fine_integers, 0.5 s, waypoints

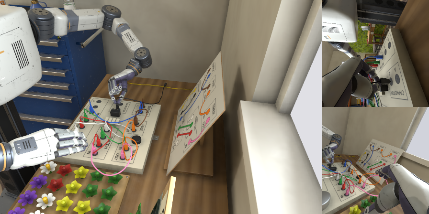R 463 -207 188, 4 56 -82, 67 60 44, 96, tips 15 -12 123, 21 106 124, 4 106 125, -13 107 122, -28 104 102. L 411 180 73, 25 -68 -68, 86 49 -17, 0, tips 15 -40 123, 18 -55 125, 6 -44 68, -10 -41 60, -21 -40 55. Base. Camera 850 -546 661, -26 76 -60, 94 34 2
46267,-20742,18766,-10369,-26504,-8427,9600,1494,-1206,12305,2110,10569,12422,397,10636,12531,-1253,10673,12161,-2810,10440,10220,41057,17987,7333,11484,21525,-7016,0,1488,-3978,12294,1751,-5507,12456,612,-4365,6840,-986,-4052,6044,-2086,-4006,5499,0,0,0

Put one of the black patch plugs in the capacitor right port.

46333,-20719,18738,-10370,-26495,-8421,9600,1492,-1200,12307,2112,10562,12425,393,10631,12533,-1256,10666,12164,-2811,10436,10223,41154,18286,6259,11479,21554,-7008,8,1687,-5578,11694,1950,-3870,11733,617,-4475,6349,-976,-4217,5600,-2131,-4103,5104,2,-4,1
